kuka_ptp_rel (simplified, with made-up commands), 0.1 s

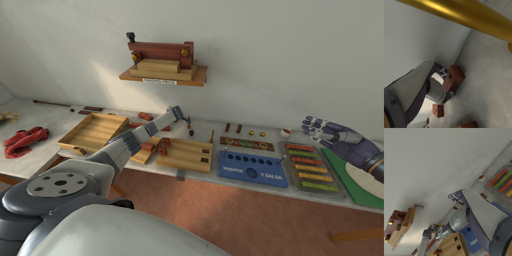R joints 19 30 5 130 -119 68 -89, 520 -163 368, 26 96 -9, 92 -27 -27, 96, tips 15 -12 123, 21 106 124, 4 106 125, -13 107 122, -28 104 102. L joints 45 34 -44 57 0 -60 31, 691 488 17, -6 58 -82, -97 -23 -9, 34, tips 15 -22 124, 23 -71 125, 6 -70 125, -9 -40 58, -21 -40 53. Torso joints 783. Base. Head 26 46. Camera 122 35 636, 63 30 -71, 43 -90 0

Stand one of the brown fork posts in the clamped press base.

R: PTP_REL {A1 -0.11, A2 0.04, A3 0.14, A4 0.11, A5 0.10, A6 0.00, A7 -0.01}
L: PTP_REL {A1 -0.06, A2 0.70, A3 0.31, A4 1.98, A5 0.47, A6 -1.45, A7 -0.51}
L: GRIP(19.2)
